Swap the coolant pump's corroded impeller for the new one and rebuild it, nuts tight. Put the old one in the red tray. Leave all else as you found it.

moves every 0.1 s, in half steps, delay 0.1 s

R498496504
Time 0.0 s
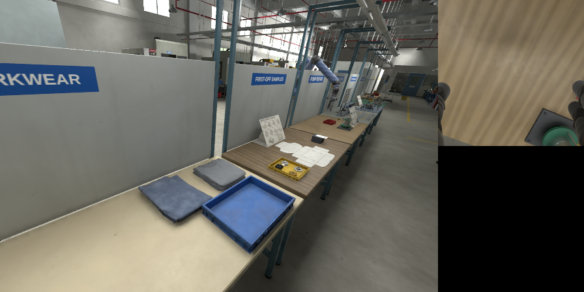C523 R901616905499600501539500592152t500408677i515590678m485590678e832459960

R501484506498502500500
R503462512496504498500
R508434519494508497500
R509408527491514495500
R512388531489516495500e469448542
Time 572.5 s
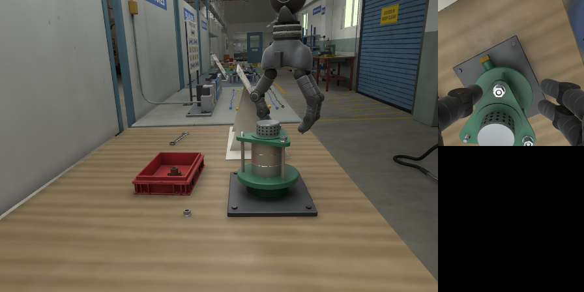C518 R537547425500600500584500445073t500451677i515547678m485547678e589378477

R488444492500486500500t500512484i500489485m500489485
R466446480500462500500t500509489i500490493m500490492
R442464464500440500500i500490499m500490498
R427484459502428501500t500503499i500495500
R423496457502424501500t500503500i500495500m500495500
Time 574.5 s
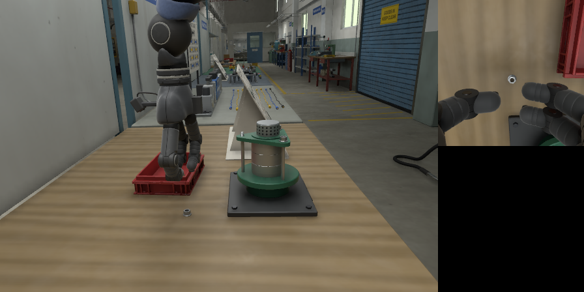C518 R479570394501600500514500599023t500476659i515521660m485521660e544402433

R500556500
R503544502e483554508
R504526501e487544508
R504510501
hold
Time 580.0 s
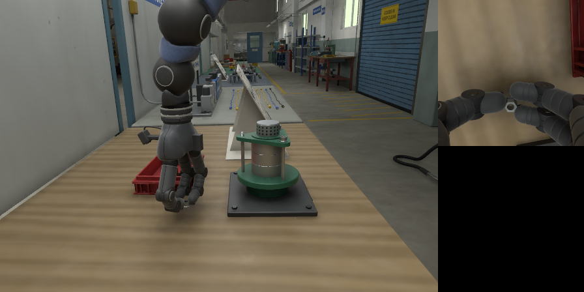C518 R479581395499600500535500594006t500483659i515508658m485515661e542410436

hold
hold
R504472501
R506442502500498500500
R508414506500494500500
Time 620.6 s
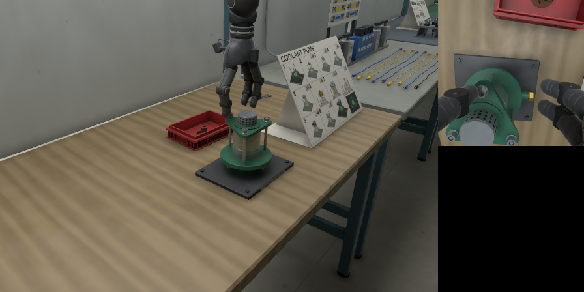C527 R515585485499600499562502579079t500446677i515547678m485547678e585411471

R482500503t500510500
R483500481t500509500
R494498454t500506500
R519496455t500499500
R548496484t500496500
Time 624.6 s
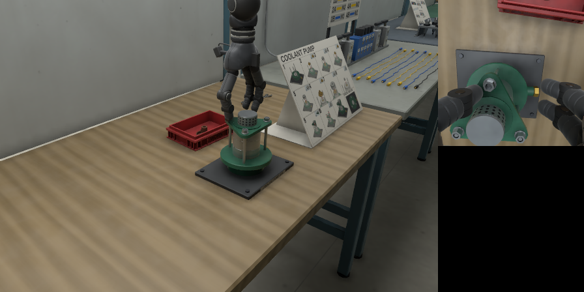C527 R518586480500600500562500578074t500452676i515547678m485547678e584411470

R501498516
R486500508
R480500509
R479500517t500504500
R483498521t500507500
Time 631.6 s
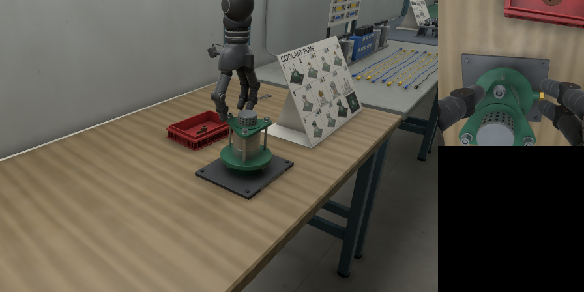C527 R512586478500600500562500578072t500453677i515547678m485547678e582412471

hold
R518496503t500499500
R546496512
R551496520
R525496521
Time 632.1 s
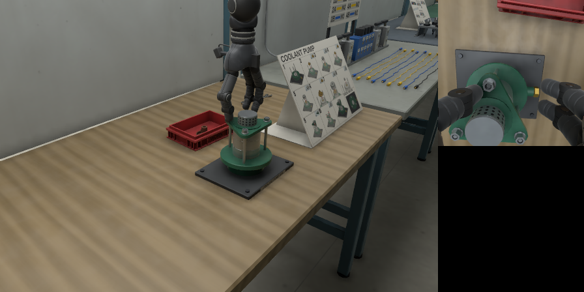C527 R518587480500600500562500578074t500451677i515547678m485547678e584411471

R501498516
R488500510
R480498511
R476498515t500504500
R483498521t500507500
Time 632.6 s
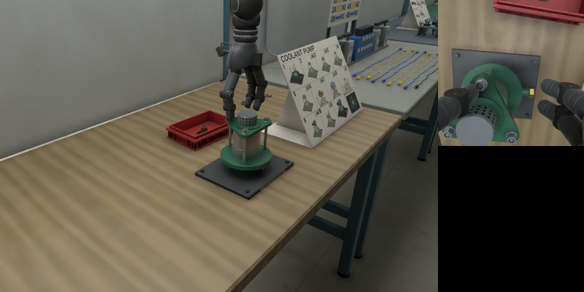C527 R517586483500600499561501579080t500445677i515547678m485547678e585411471

R493500520t500510500
R492498514t500511499
R484496503t500512499
R483496481t500511499
R494496454t500507500
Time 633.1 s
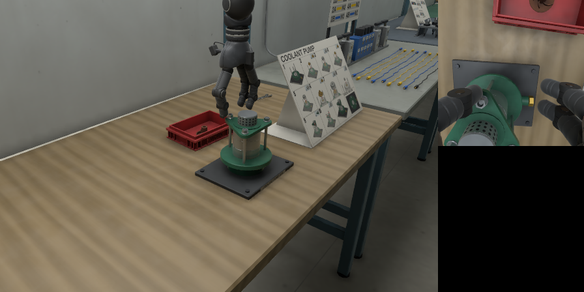C527 R512587486500600499562501578071t500454676i515547678m485547678e583413471

R521498457t500498500e502504504
R550498486t500495501e520498507
R550498512
R525496523t500497500
R501498518
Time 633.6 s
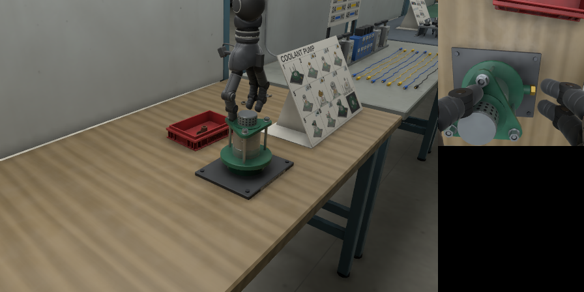C527 R519587482499600500562501578075t500451677i515547678m485547678e586411471

R488498510
R480498511
R479498517t500504500
R483498521t500506500
R493498520t500509500
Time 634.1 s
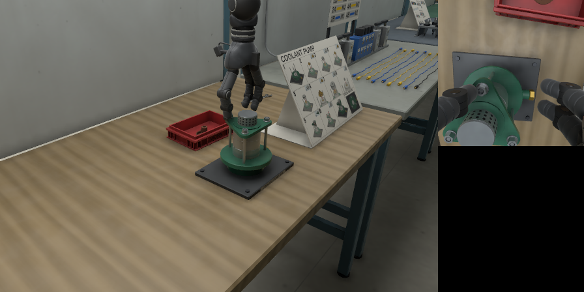C527 R515587483500600499561501579081t500444676i515547678m485547678e585412471

R492498514t500511500
R484498503t500512500
R483496481t500511500
R494496454t500507500
R521496455t500499500
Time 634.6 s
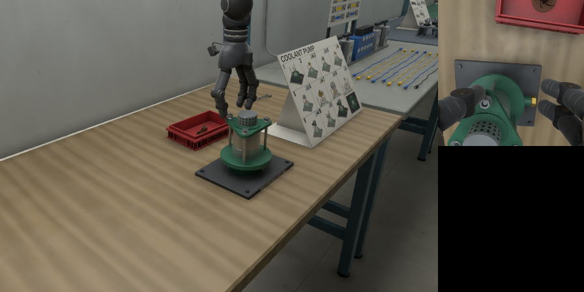C527 R512587484500600500562500578069t500456677i515547678m485547678e582413472

R550498484t500495500
R551498514
R525498523
R501498518t500499500
R488498510
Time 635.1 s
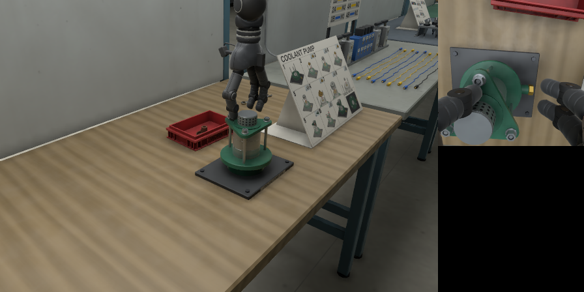C527 R519587482500600499562501579076t500449677i515547678m485547678e586410471

R480498511
R476498515
R483500521t500506500
R493500520t500509500
R492498514t500511500
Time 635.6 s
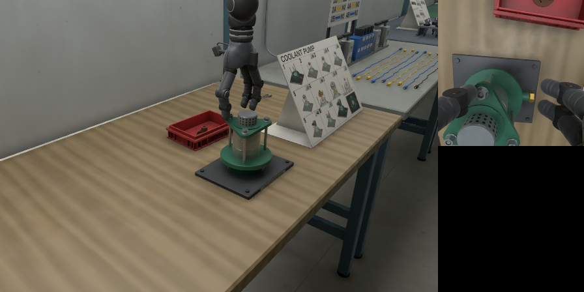C527 R515587484500600499562501579081t500444677i515547678m485547678e584412471

R484496503t500512499
R483496483t500511499e484518507
R495496456t500507499
R521496455t500498500
R550496484t500495501
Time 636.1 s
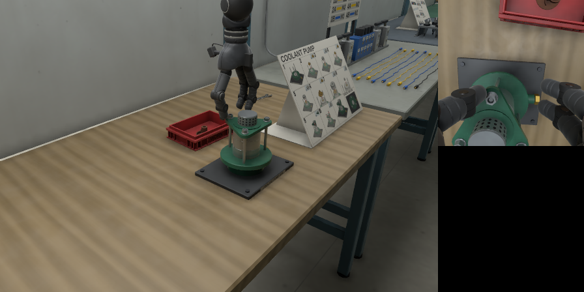C527 R512587481500600500562500578068t500457676i515547678m485547678e583413472

R550498512
R525498523
R501498518t500499500
R488500510
R480498511
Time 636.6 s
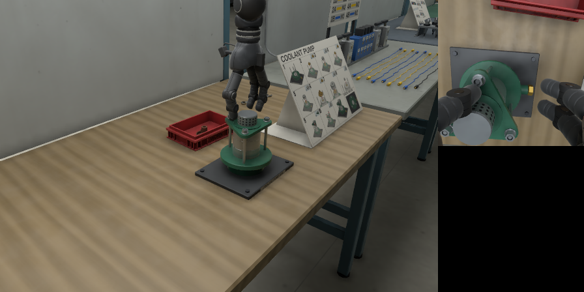C527 R519587482500600499561501579076t500449677i515547678m485547678e586411471

R479498517t500504500
R483498521
R493500520t500509499
R492498514t500511499
R484498503t500512499
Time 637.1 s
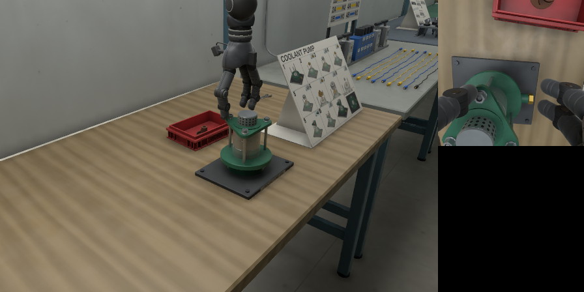C527 R514587485500600499562501579080t500445677i515547678m485547678e584412471

R483496481t500511500
R494496454
R504496452t500498500
R505496472t500495500
R504498492t500495500
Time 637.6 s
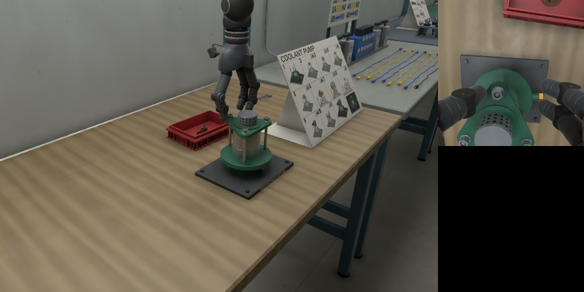C527 R512587479500600500562500578070t500455676i515547678m485547678e582412471

hold
hold
R530498509
R557496518
R545494523
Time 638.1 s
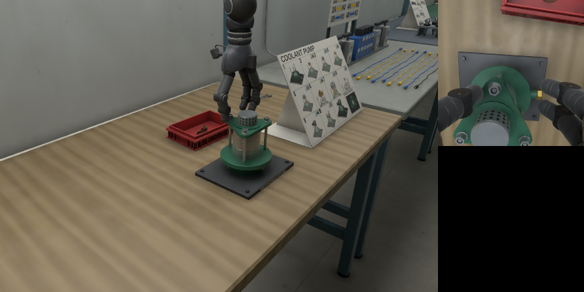C527 R516587480500600500562500578074t500451676i515547678m485547678e583412471

R517496521e502512510
R492498512
R484500509
R478500513t500504500
R479500519
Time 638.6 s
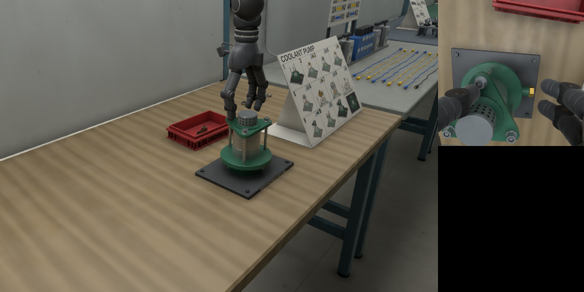C527 R518587482500600499561501579078t500447676i515548678m485547678e586411471

R487500520t500508501
R495500518t500510501
R490498508t500511500
R484498495t500511500
R489496468t500509499
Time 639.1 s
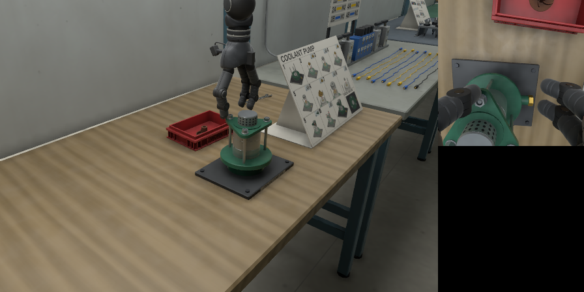C527 R513587486500600499562501578074t500451677i515548678m485547678e584413472

R504496450
R533496467t500497500
R554498500t500494500
R541498521
R513498524t500497500
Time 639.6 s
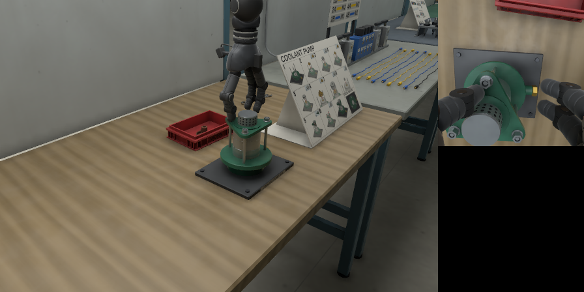C527 R519587481500600500562500578073t500453677i515548678m485547678e585411471

R492498514
R484498509
R478498513
R479500519t500504500
R487500520t500507500
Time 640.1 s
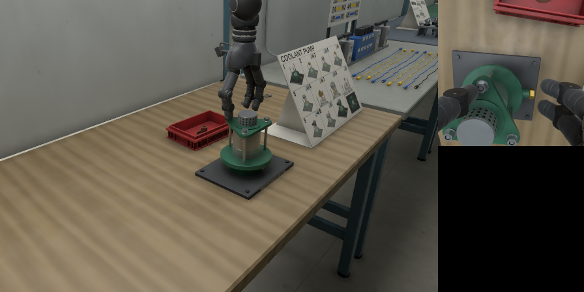C527 R515587484500600499561501579080t500445677i515548678m485547678e584412471

R495500518t500509500
R490498508t500510500
R482496493t500511500
R487496466t500509499
R504496450t500503500e494508504
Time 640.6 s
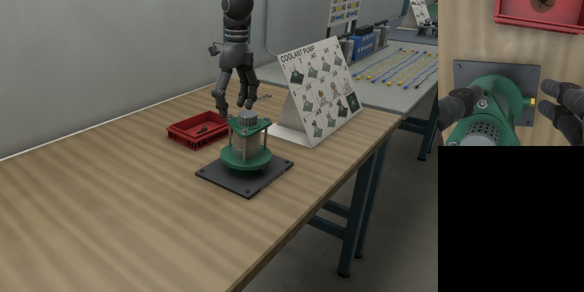C527 R512587485500600499562501578071t500454677i515548678m485547678e582413471

R535498469t500497500
R556498502t500495500
R541498521t500496500
R517498523
R494498514
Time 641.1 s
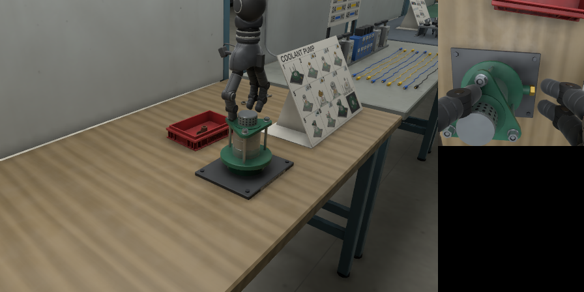C527 R519587482499600500562501578076t500450676i515548678m485547678e586411471

R484498509t500503500
R478498513t500505500
R481500519t500506500
R489500522t500508500
R495500520t500510500
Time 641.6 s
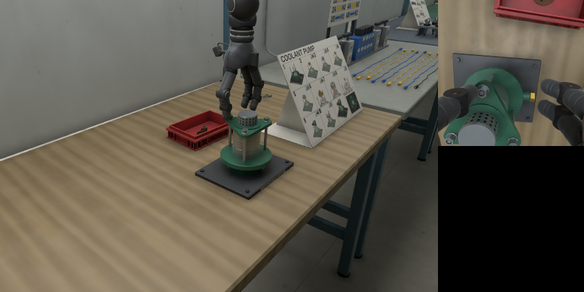C527 R514587484500600499562501579079t500446677i515548678m485547678e584412472

R490498510t500511500
R484498495t500511500
R489496468
R504496450
R535496469t500497500
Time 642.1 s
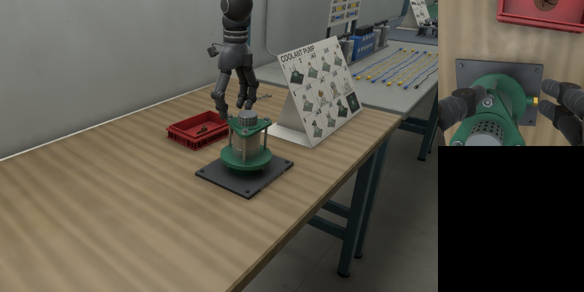C527 R512587482500600500562500578068t500457677i515548678m485547678e582413472

R554496500t500495500
R541496521t500495500
R517498523
R494500514
R484500509
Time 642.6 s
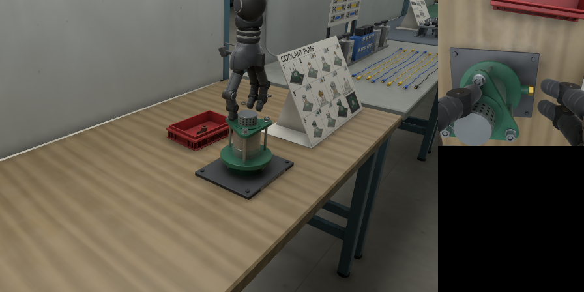C527 R519587482500600499562501578076t500449677i515548678m485547678e586411471

R478498513t500503500e484520511
R479500519t500504500
R487502522t500507500
R493502520t500509500
R490500508t500510499
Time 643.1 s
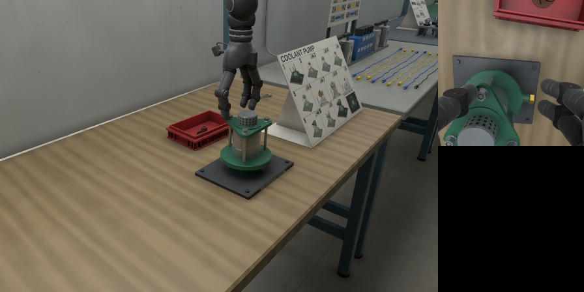C527 R514587486499600499562501578079t500446677i515548678m485547678e584413472

R484498493t500510499
R489496468t500508499
R504496450t500504500
R535496469t500497501
R554496500t500495501
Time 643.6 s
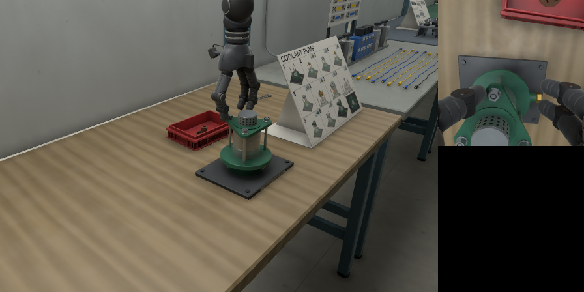C527 R513587479500600500562500578069t500456676i515548678m485547678e582413472

R541496521
R515498524
R493500516
R484500509
R478498513
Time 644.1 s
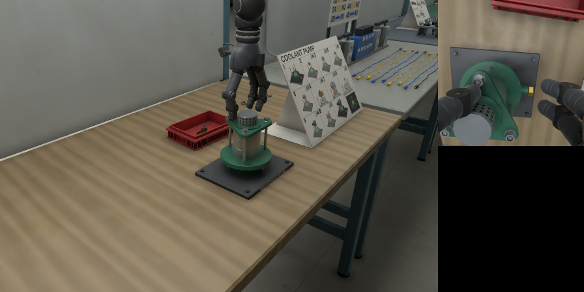C527 R519587482500600499561501579076t500449677i515548678m485547678e586411471

R479500519t500503500
R487502522t500506500
R493502518t500508500
R488500508t500510500
R484498493t500510499
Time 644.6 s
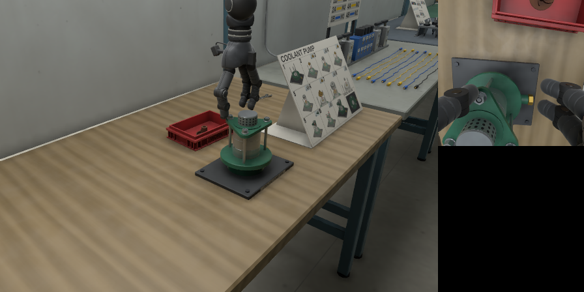C527 R514587486500600499562501578077t500448677i515548678m485547678e584412472

R489496466t500507499
R498496450t500501500e492510502
R505496460t500497500
Rt500496501
hold
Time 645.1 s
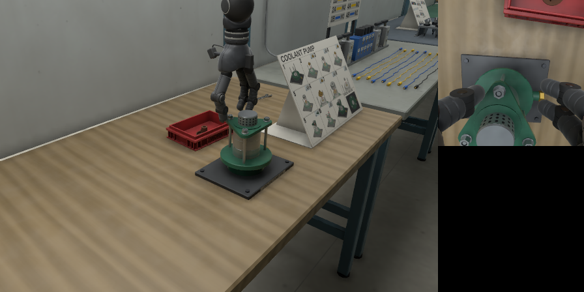C527 R512587478500600500562500578071t500454676i515548678m485547678e583413471

Rt500498500
Rt500504494i500496496m500496495
R498498496t500509488i500488483m500488483
R492496492t500512483i500488483m500488483
R488496490t500511488i500490489m500490489
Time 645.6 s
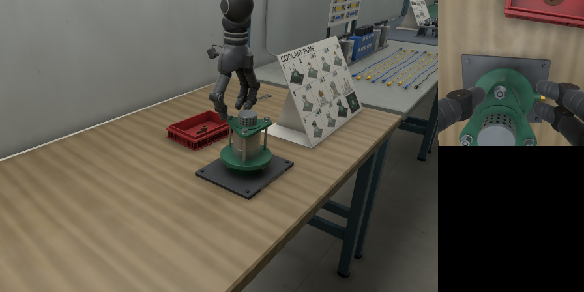C527 R511587478500600500562500578056t500459668i515537667m485537667e582413471

R486498492i500490496m500490496
R488498492t500504498i500490499m500490499
R490498494t500503499i500494499m500494499
R494498496500500500500t500505500i500495500m500495500
R500500498500498500500t500506501
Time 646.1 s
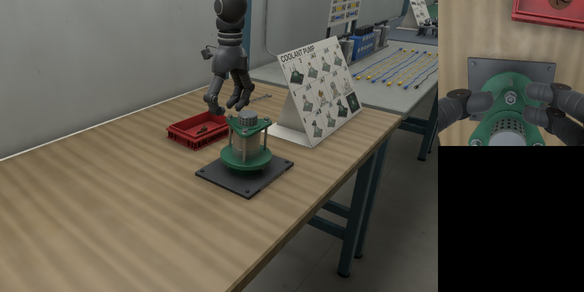C527 R508587477500600500562500578033t500470658i515525660m485525660e580414471

R502504498500490500500t500502500i500500499m500500499
R502506498500478500500t500503499i500498499m500498499
R500506496500456500500t500499500i500499500m500499500
R500506494500436502500t500502499i500497500m500497500
R502506494500426502500t500503501i500500501m500500501
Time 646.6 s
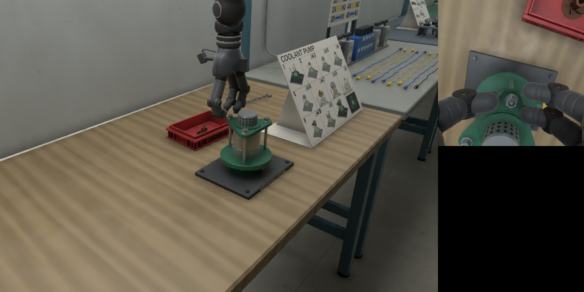C527 R507589476500600500542500591026t500474658i515522660m485522660e577414470

R502506494500426500500t500503500i500499500m500499500
R502504494500432500500i500501500m500501500e472504491
R502504496500440502500
R504500498500458502500
R504498498500476500500
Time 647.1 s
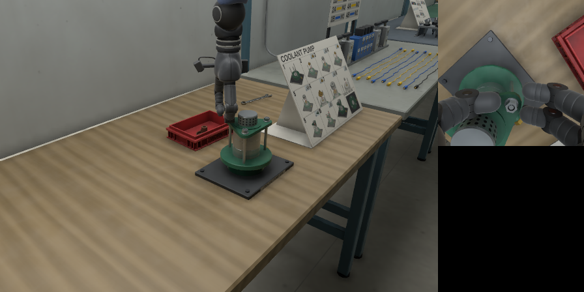C527 R507591475500600499480501598023t500477658i515522660m485522660e570412465

hold
hold
hold
Rt500505500i500495500m500495500
hold
Ri500495500
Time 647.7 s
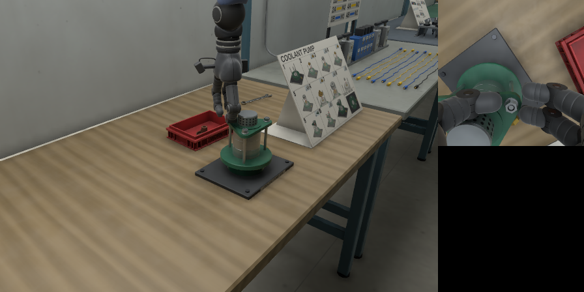C527 R507591475500600499477501597018t500479658i515520660m485520660e570412465

Rt500503500i500495500m500495500
Ri500495500m500495500
Rt500503500i500495500m500500501
Rt500503500i500495500m500501500
Rt500504500i500495500
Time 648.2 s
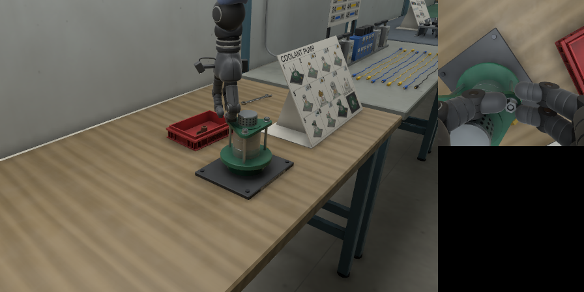C527 R507591475500600499477501597008t500484658i515512660m485516661e570412465

Rt500504500i500495500
Rt500499500i500499500m500499499
Rt500503497i500498498m500495497
Rt500508495i500494496m500490496
Rt500512492i500491494m500488494
Ri500493496
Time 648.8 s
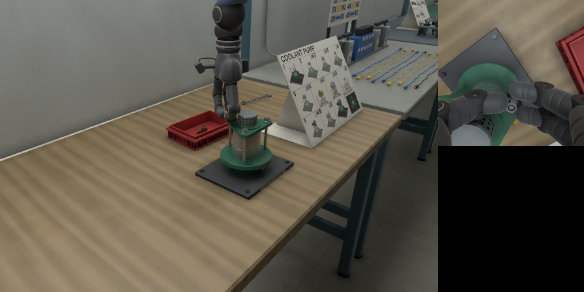C527 R507591475501600499477501597003t500486658i515506658m485517660e570412465

Rt500513492i500495498m500486494
hold
R502498502500518500500t500514492
R502498504500550500500i500497499m500485493
R502498506500572500500
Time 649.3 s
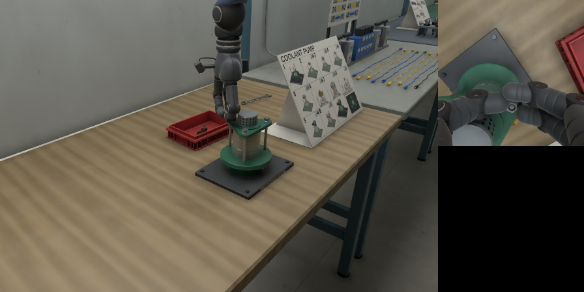C527 R507591475500600499481501598000t500487659i515500656m485517661e570412465

R504498506500580500500
R504498506500582500500
R506498504500582500500
R506498504500582500500
R506498504500582500500
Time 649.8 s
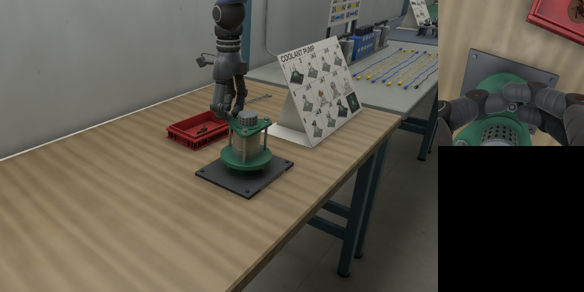C527 R507591476500600500549500587000t500487659i515500656m485517661e576416471

R508498504500582500500e521532529
R508498504500582500500
R506498504500564500500
R504498500500532500500t500514491i500496498m500483492
R504498498
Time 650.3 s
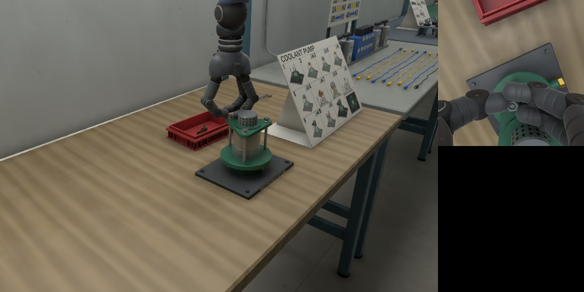C527 R508591477500600500594500535000t500488659i515500656m485517661e582421477

hold
hold
R502496498500500500500
hold
hold
hold
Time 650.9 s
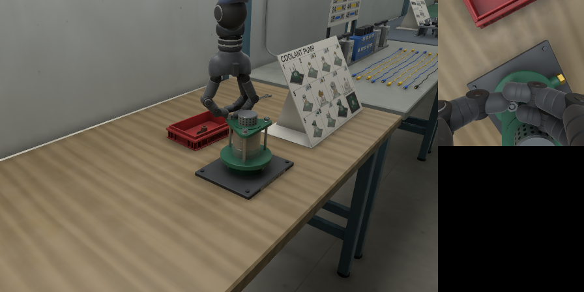C527 R508591477500600500595500532000t500488659i515500656m485517662e583421477

Rt500509495i500498499m500489495
R504498498t500502499i500499500m500498499
Rt500499500i500501500m500501500
R504500498t500497500i500503500m500503500
Rt500496500i500504500m500505500
Rt500493500i500510501m500506500
Rt500488501i500517502m500509499
Rt500491500i500516503m500508499
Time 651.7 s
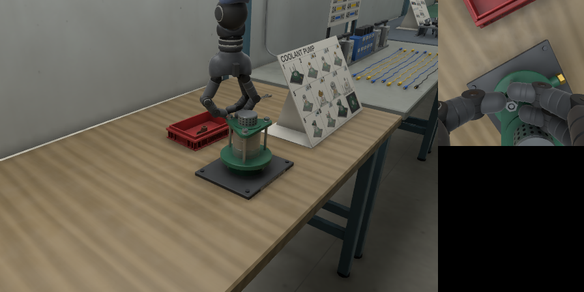C527 R509591477500600500595500532010t500481659i515507657m485521661e583421477

Rt500497499m500508498
Ri500505501m500506499
hold
Rt500501500
R502486498m500502501
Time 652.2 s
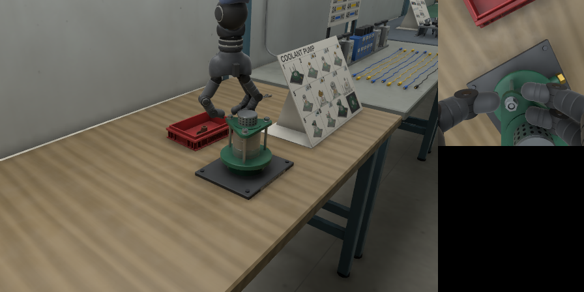C527 R509591477500600500595500532026t500476658i515521660m485529659e583421477

R500462500m500499501
R508438500500504500500m500496501
R528422495500516500500m500493500
R554430490500534500500m500494500
R584458487498556500500m500496500
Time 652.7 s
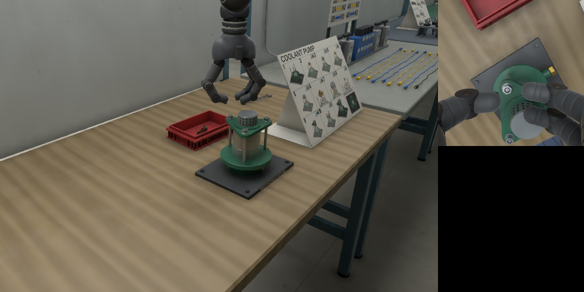C527 R514577476500600501598500520023t500477658i515521660m485524660e593411473

R600494487498568500500
R598522487498566500500
R576540489498552498500
R540554493500528498500
R512558496
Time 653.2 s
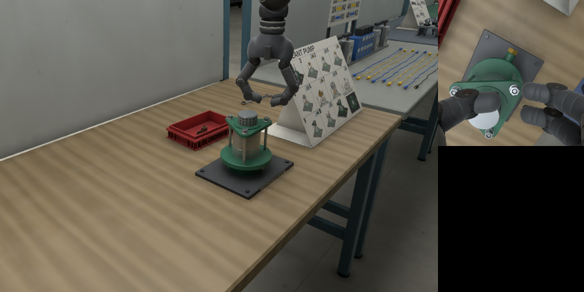C527 R534583474499600500596501472022t500477658i515521660m485522660e607413477

R500550496
R500532496
R502514496
hold
hold
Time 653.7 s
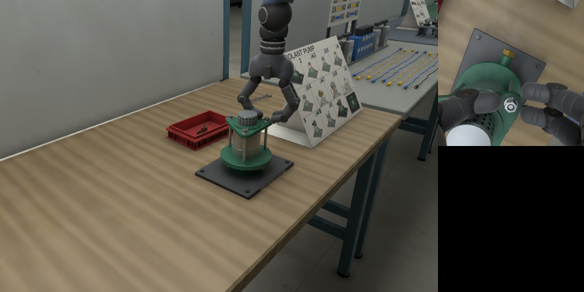C527 R534591474500600500596500472022t500477658i515521660m485522660e602417480

hold
Rt500504500i500496500m500495500
hold
Rt500504500i500496500m500495500
Rt500503500i500496500m500495500
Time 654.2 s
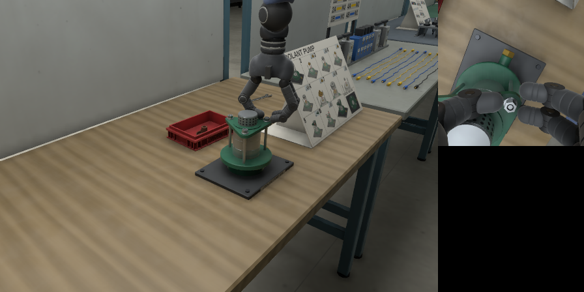C527 R534591474500600500596500472016t500480659i515518660m485518660e602417480

Rt500503500i500496500m500495500
Rt500503500i500496500m500495500
Rt500504500i500496501m500501500
Rt500499500i500496501
Ri500495500m500500499
